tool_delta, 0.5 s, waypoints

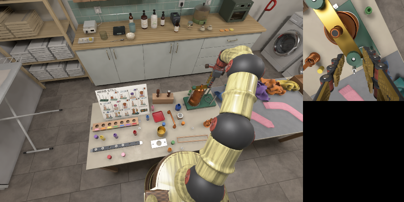R 471 806 672, 0 100 0, 34 0 94, 38. Base. Camera 1895, 0 85 53, 100 0 0

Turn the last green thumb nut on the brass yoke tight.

R500500500500500374500 B500500500
